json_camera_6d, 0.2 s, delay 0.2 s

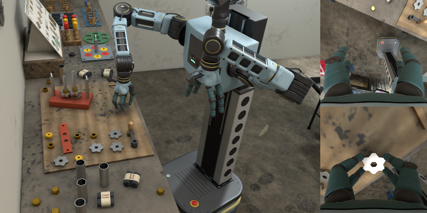R -173 -10 1686, -7 81 59, 49 -49 73, 40, tips 19 -28 131, 19 29 131, -19 29 131, -19 -29 131. L 148 -18 1206, -6 80 59, -58 -51 64, 112, tips 19 66 131, 19 -66 131, -19 -66 131, -19 66 131. Base. Camera 1051, 6 -81 -59
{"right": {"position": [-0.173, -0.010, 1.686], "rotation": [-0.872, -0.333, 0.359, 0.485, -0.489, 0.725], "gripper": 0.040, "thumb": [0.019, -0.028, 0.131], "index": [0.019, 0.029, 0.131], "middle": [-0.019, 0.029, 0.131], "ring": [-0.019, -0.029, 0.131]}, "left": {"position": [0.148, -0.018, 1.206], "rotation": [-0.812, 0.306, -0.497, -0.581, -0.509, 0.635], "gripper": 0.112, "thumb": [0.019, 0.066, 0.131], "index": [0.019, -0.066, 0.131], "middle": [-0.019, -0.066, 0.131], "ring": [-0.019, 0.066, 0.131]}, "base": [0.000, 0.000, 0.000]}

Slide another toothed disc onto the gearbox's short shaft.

{"right": {"position": [-0.247, -0.089, 1.647], "rotation": [-0.927, -0.265, 0.264, 0.369, -0.527, 0.766], "gripper": 0.025, "thumb": [0.019, -0.013, 0.127], "index": [0.019, 0.006, 0.124], "middle": [-0.019, 0.005, 0.124], "ring": [-0.019, -0.006, 0.124]}, "left": {"position": [0.149, -0.019, 1.206], "rotation": [-0.812, 0.306, -0.498, -0.581, -0.508, 0.636], "gripper": 0.112, "thumb": [0.019, 0.066, 0.131], "index": [0.019, -0.066, 0.131], "middle": [-0.019, -0.066, 0.131], "ring": [-0.019, 0.066, 0.131]}, "base": [0.000, 0.000, 0.000]}
